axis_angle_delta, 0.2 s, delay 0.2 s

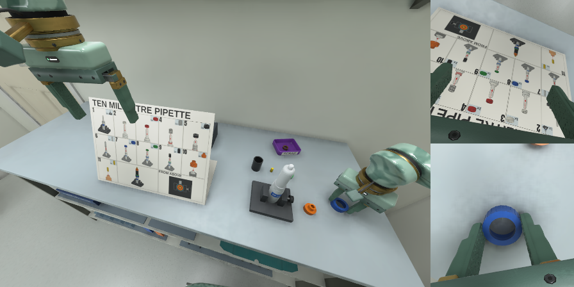R 420 -377 22, 0 0 -100, 71 71 0, 42. L 413 261 320, 0 0 -100, 1 100 0, 110. Base. Camera 186 8 485, 71 7 -70, 10 -99 0

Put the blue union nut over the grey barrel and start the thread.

right position: 0.0 2.9 6.0; rotation: 0.00 -0.02 1.00 6.3; gripper: 3.2
left position: 0.0 0.0 0.0
